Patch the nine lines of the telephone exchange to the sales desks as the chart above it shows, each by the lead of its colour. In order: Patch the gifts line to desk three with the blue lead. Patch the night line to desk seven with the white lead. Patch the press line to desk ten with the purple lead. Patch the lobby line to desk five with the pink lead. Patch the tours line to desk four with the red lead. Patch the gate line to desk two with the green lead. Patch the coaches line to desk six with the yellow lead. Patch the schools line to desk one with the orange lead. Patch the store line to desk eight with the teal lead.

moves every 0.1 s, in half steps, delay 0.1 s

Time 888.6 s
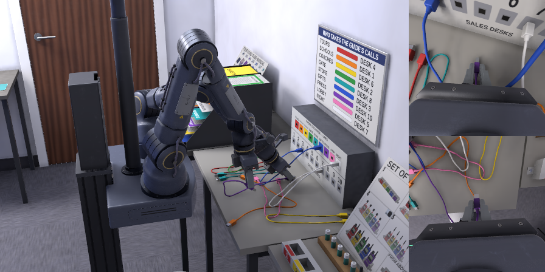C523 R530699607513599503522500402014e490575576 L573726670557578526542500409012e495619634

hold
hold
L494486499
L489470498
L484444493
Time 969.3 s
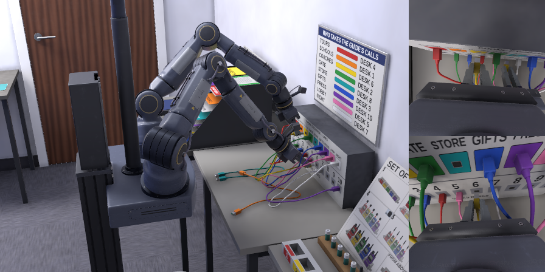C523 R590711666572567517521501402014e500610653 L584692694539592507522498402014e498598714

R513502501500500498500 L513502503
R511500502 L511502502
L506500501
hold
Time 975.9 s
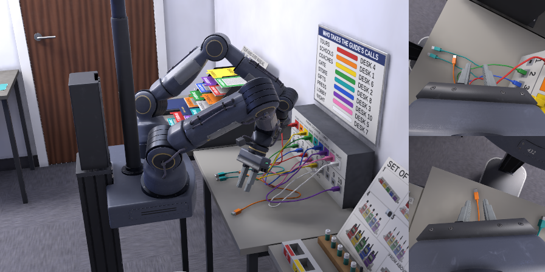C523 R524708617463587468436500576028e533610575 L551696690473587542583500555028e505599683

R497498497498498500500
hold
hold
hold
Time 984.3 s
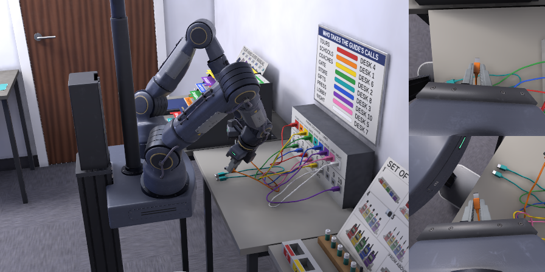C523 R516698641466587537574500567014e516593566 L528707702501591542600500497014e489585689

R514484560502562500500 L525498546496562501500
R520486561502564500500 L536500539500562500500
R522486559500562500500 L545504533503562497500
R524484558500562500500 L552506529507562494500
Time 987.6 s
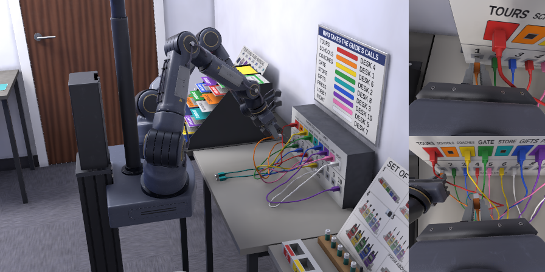C523 R560688682546587515530500405014e476590645 L580712723567573514521499402014e498605727

L510498500
hold
hold
L508498500501500498500
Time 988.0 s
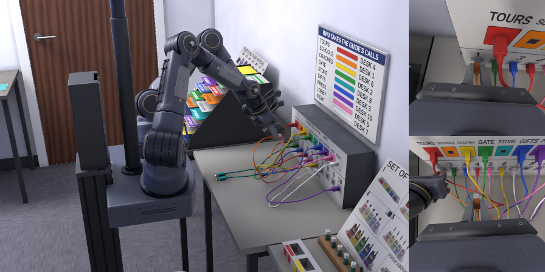C523 R560688682547587515530500405014e477590645 L581713723566574514522499402014e499605726

L515498501
L516498500
L519498502501500498500
L523498503501500496500
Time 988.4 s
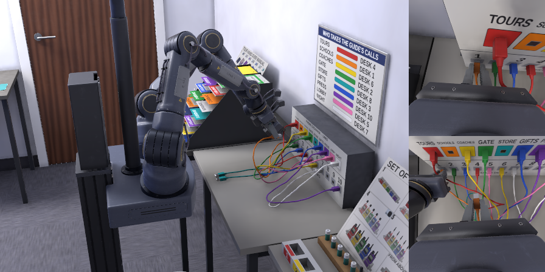C523 R560688682547587515530500405014e477590645 L582713724566573514522499402014e500605726

L525498502
hold
hold
hold
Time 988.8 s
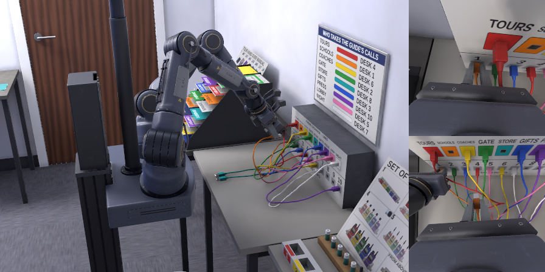C523 R560688682547587515530500405014e477591645 L583713724567573514522499402014e500606725

L508498500
L500498498
L498498499
L497498497501500498514
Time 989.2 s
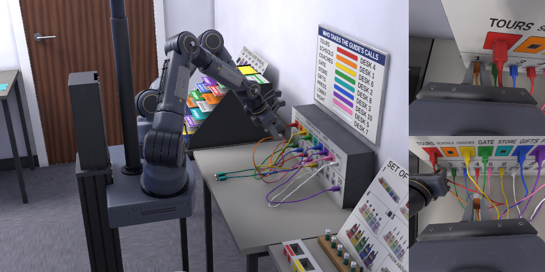C523 R561688682546587515530500405014e477591645 L583713724568572514522499402014e499606727

hold
hold
hold
hold
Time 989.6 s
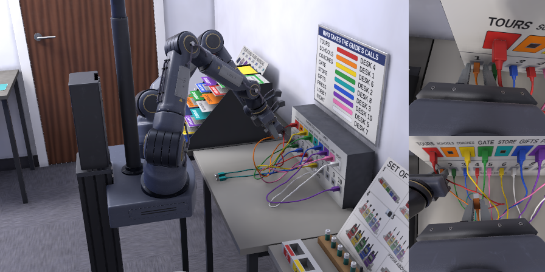C523 R561688682547587515530500405014e477590645 L583713724568572515522500402028e499606728

hold
L500498498
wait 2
L489490496
L478476495e485478495
L459456491e466456494
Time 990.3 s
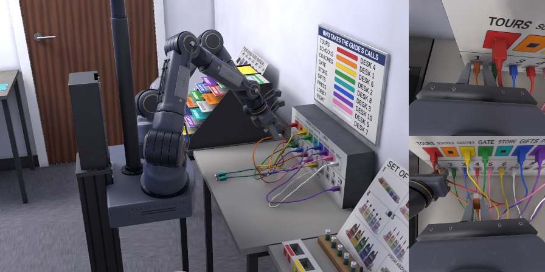C523 R561688682546587515530500405014e476590645 L581711723568572515522500402028e497604727

L443440485e448442489
L428426484e431430485
L425418485e421426477
L429410486499500502500e411420461
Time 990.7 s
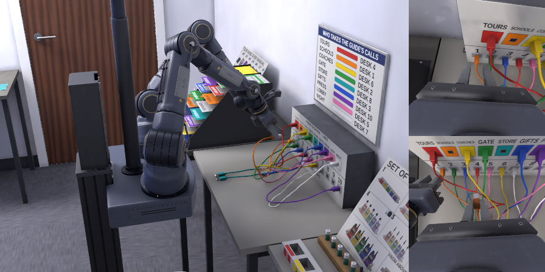C523 R560688682546587515530500405014e476590645 L569698721568572515522500402028e483590725

L440412489499500504500e413426444
R500498500 L459434493499500504500e438448447
R502498501 L479464497499500504500
R505498503 L488478501
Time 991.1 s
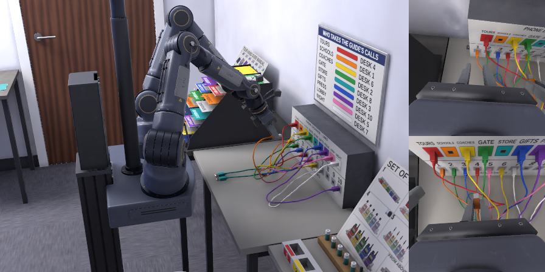C523 R560688683547587515530500405014e477591645 L558683719567573514522499402028e470579715

R502498501 L488478501501500504500
R500498502500502500500 L487476499e484484467
R500498502 L489472498500500502500e479488478
R501498504 L488476501499500504500e478492493
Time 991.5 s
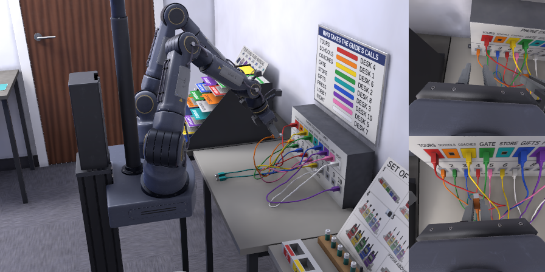C523 R561688684546587514529500404014e477591646 L556678720565575514522500402028e465575709

R501496504 L489478498e476496512
R503496503 L487478497499500502500
R515496521500504500500 L462480503498500511500
R531492546500508500500 L428486507497500521500
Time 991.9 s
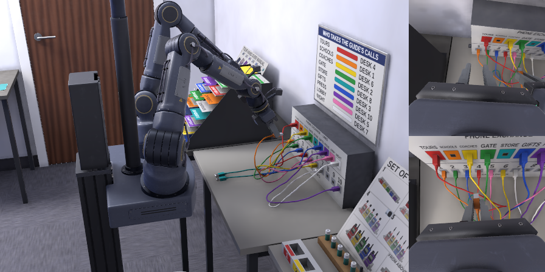C523 R562688685546587514529500404014e478593648 L553674720563577513522499402028e458575714

R545488568500510500500 L419516507495500524500
R553486578500510500500 L435554503496500519500
R553502568500508502500 L461564499497500513500
R547520551502506501500 L477548499
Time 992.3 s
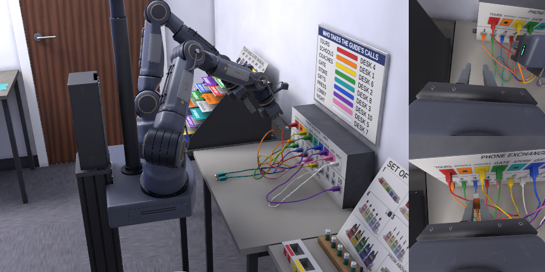C523 R572686700547588510522499402014e485606657 L539680722551585511522500402028e454575718

R535524529 L487522499500500502500
R526518514
R514508505
R506502499
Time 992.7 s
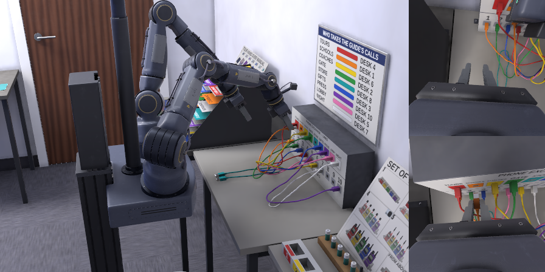C523 R580691706546588509520500402014e491612659 L537684722549586511522500402028e456575717

R500498498
hold
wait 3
R499496496
hold
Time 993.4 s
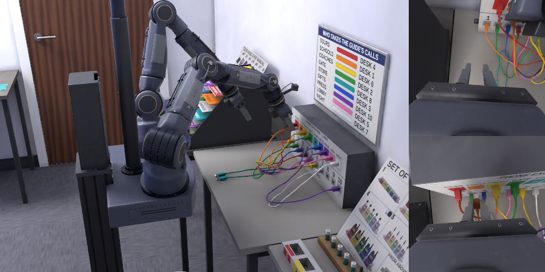C523 R580691706547588510520500402014e491612659 L537684722549586511522500402028e456575717

hold
hold
R508500498498500500500
R516500498
R520504499
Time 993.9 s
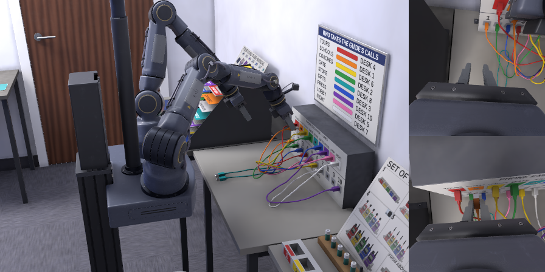C523 R582691706546588509520499402014e493614659 L537684722549586511522500402028e456575717

R521504501
R521502503
R523496501501500498500
R525498502501500496500
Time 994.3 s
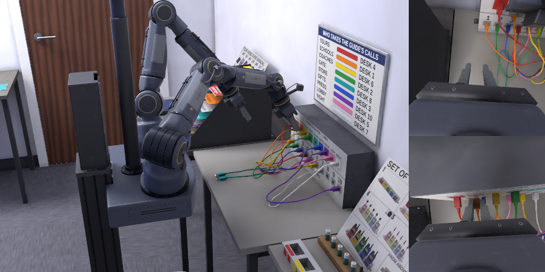C523 R586691706546589509520499402014e497617659 L537684722549586511522500402028e456575717

R525498502
R521498501 L500500498
R518498500503500493500
hold
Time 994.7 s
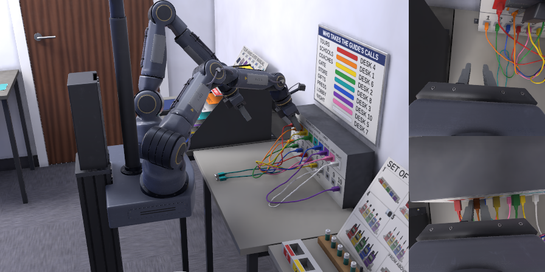C523 R587692707546588508520499402014e498618659 L537684722549586511522500402028e456575717

hold
R508498498
R499498496
R497496497
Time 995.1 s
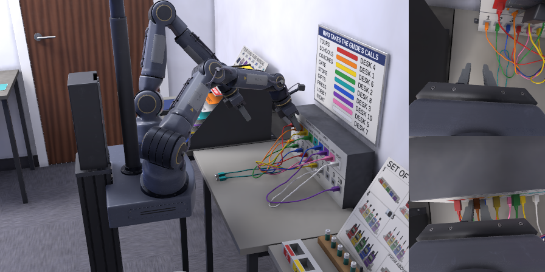C523 R587692707547588509520499402014e497617659 L537685722549586511522500402028e456575717

R497496497500500498514
hold
hold
hold
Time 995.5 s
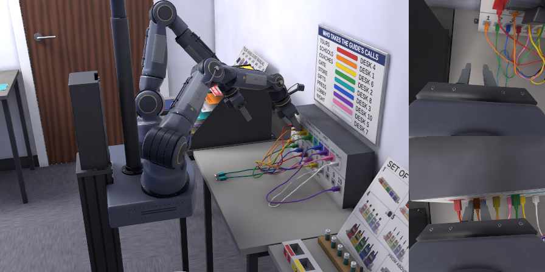C523 R587691707548587509520499402024e496617659 L537684722549586511522500402028e456575717

hold
hold
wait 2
R493488497 L488502491497500507500
R485476495 L473506480497502515500
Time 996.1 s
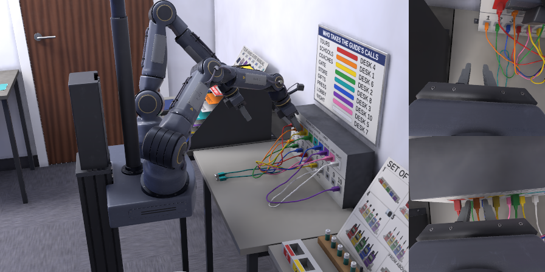C523 R586691707548587509520499402028e496616659 L537685722549587511522500402028e455575718

R469460491502490500500 L453512466495506524500
R456456488502476500500e467438475 L438518455495514530500
R451472485500458500500e480432459 L445516459496532526500
R451498485498444500500e506436445 L464510469500552516500
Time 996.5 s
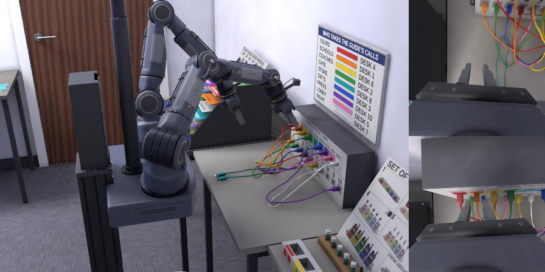C523 R580684705547587515532500405028e490605654 L527688715533594505514500401028e453576720

R453512484500438502500e528440434 L476506477500562510500
R453514482500438502500e542448424 L477506479502564508500
R453514482500438500500e552462422 L477506479501562504500
R451514483500436500500 L475506479501564504500
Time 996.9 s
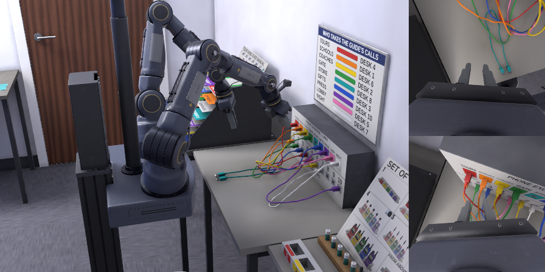C523 R570686702535587534570499428028e498593638 L521689710525596492471500404028e452577723

R450516481500436500500 L477504481502564501500
R450516481500438500500 L477504481502564501500
R448516479500438502500 L475504481500564500500
R448516479500436502500 L475504481500566500500
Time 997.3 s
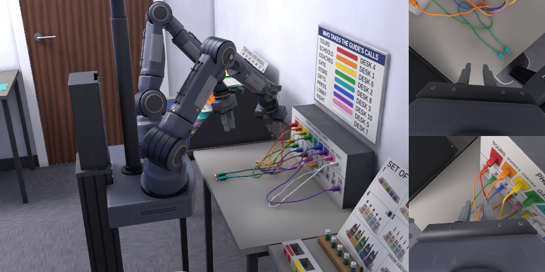C523 R559690699517587546594499467028e510592623 L517691706518597483431500428028e451578726

R449518477500438502500 L477504481500564500500
R447518475500436500500 L477506479498564499500
R449516477500438500500 L475506481496562499500
R449518475500436502500 L473504482496564499500
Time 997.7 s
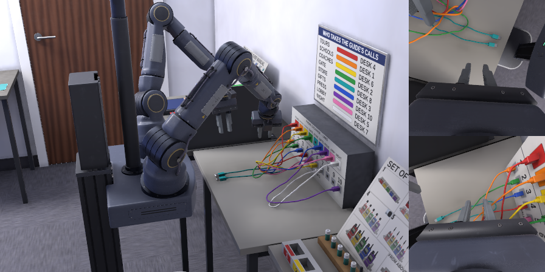C523 R549694694495587548599499513028e520595612 L512692703509596475406500467028e453580729

R451518475500438502500e531526483 L476504483495564497500
R451518475500438502500 L476504483494562499500
R447518475500436500500 L474504484492564500500
R450518473500438500500 L474504484490564502500
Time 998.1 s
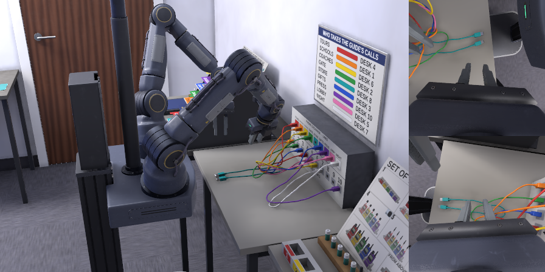C523 R538698689473587541583500556028e525601609 L507693699496595470401500513028e456583732

R450518471500438502500 L474504484491562504500
R454518470500438502500 L474504484491562504500
R454518470500438500500 L472504484491562504500
R452516470500436500500 L470504484491562506500
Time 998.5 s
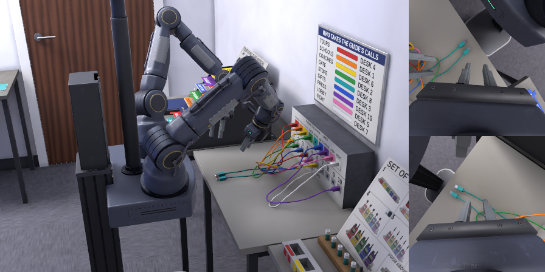C523 R528702683457587525549500587028e529606611 L501694696479593469417501556028e461587736

R452516470498436500500 L472502486492562508500
R456516469498438500500 L474502487494562510500
R461516472500444500500e498512527 L477504489494556510500
R463514474500450500500e496510528 L477504491496550509500
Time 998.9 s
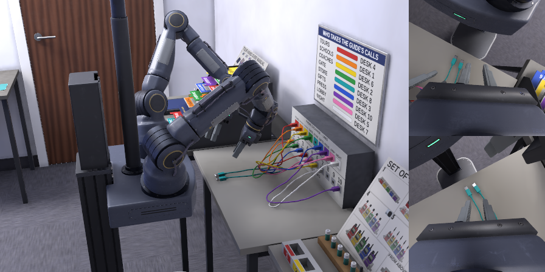C523 R519706677451587502505500600028e530609616 L496695694461589477451501587028e470591738

R475510481500464500500e498508519 L482500494497536507500
R483506488500478500500e499506513 L489500496499524504500
R492502494500490500500 L495500497
R497500497 L497498497500502502500
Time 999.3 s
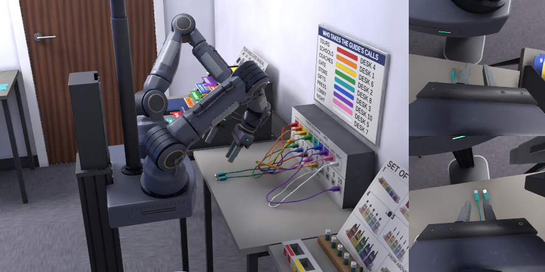C523 R514708674451587491482500598028e529610619 L493696693452587486473501596028e474594738

hold
L500500498
hold
hold
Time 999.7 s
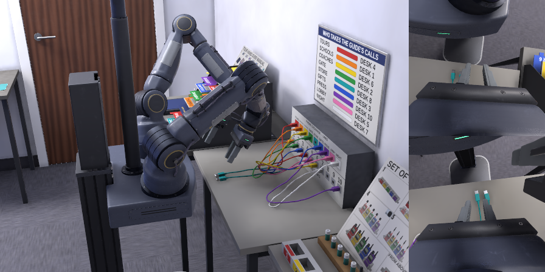C523 R514708674451587490481500598028e529610619 L493696693452587486473500596028e475594738

L498498499
R500500498
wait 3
R496506499499498504500
R493514497498494511497
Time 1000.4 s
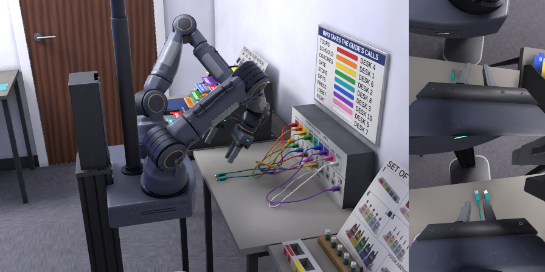C523 R514709674450586490481500598028e529611619 L493696693452587486473500596028e475594738

R489528498496488519500
R485540497494482528500
R483550496489480533500
R483554496489480531497
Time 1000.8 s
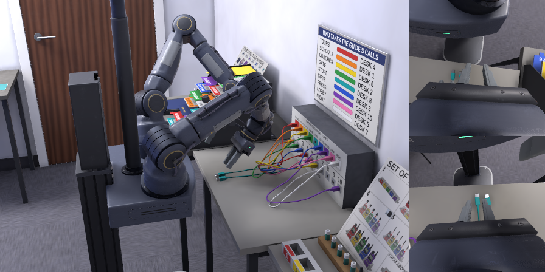C523 R512717674437575480470500595025e534625625 L493696693452587486473500596028e475594738

R483548496492488520500
R486538495
R490526494
R493518496
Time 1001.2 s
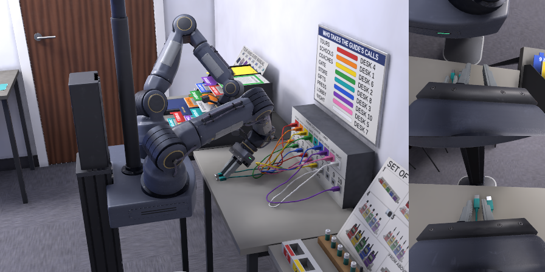C523 R509725673432568474464501593022e535636629 L493696693452587486473500596028e475594738

R497510497
R500502498500498500478
hold
hold
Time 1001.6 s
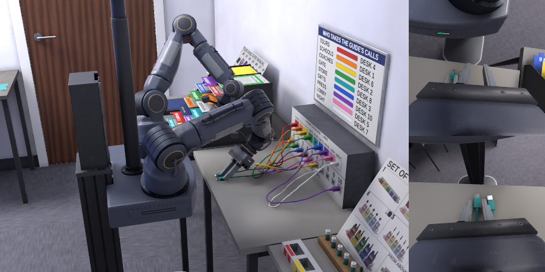C523 R509726673432568473464501593022e535637630 L493696693452587486473500596028e475594738

hold
hold
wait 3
R499486496501504498500
R499470494503508493500
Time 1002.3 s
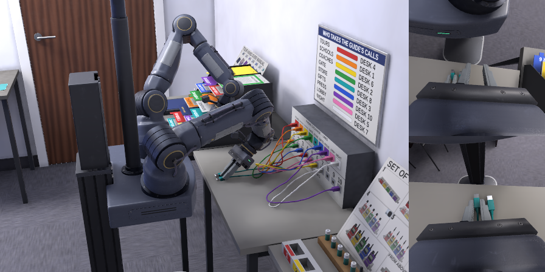C523 R509726673432568473464501593014e535636629 L493696693452587486473500596028e475594738

R502444489505516486500
R508424482506526482500 L500500498
R517422465505540478500 L508504492500498500500
R523436449503554477500e478392398 L520512487500496500500
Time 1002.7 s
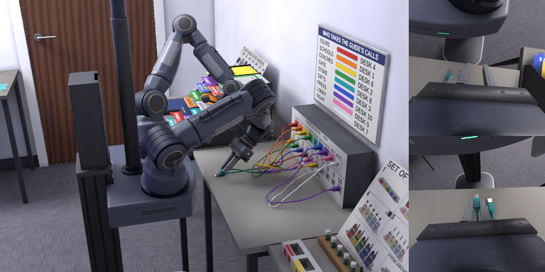C523 R510714670437576486479500598014e534617616 L493696693452586486473500596028e476594738

R528456442501560479500e470406400 L540526478500494500500
R530470442500564484500 L558538468500490498500
R529484448497560488500 L566544464500488498500
R526490455496552491500 L562540467502490500500
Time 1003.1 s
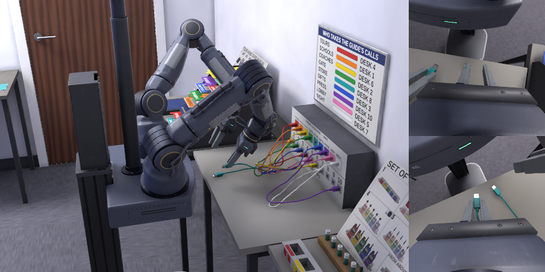C523 R516706659448584512523500597014e528601596 L503702688453586483467501594028e488602737

R517494467497538495500 L546530475502492500500
R511498477499526496500 L531520483
R504498491500512498500 L513508493500496498500
L503502497
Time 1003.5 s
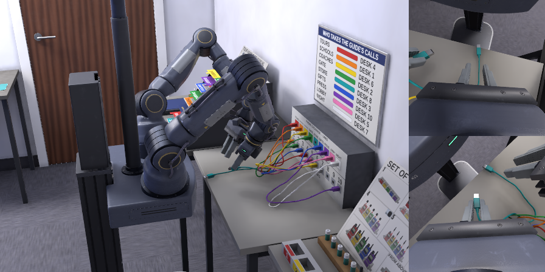C523 R520705653456587523547500588014e525597590 L512708683453586481463500593028e495608735

hold
R498500499500500500500
hold
hold
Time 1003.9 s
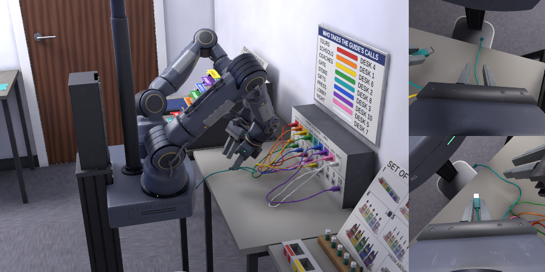C523 R520705653456587523548501588014e525597590 L512708683454587481462500592028e495608735

hold
hold
hold
hold
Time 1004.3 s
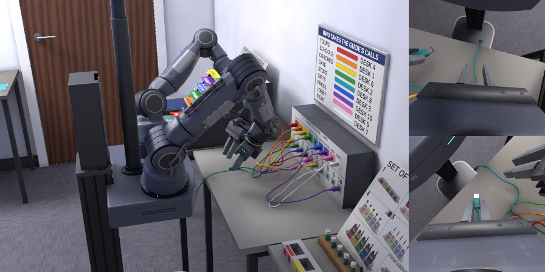C523 R520705653456587523548501588014e525597590 L512708683454587481462500592028e495608735

hold
hold
hold
hold
